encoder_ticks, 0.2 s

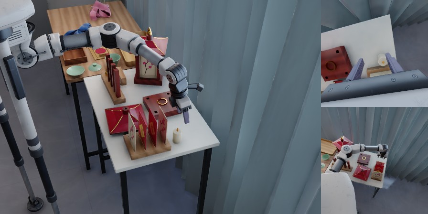R joints 24 95 99 69 92 80 -68, 616 -552 122, 17 -8 -98, -42 -91 0, 63. Torso joints 627. Camera -260 -1274 1090, 55 54 -63, 71 -71 1
2318,3132,3171,2832,3094,2957,1271,63,627

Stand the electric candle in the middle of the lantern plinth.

2351,3120,3152,2773,3037,3010,1255,63,627
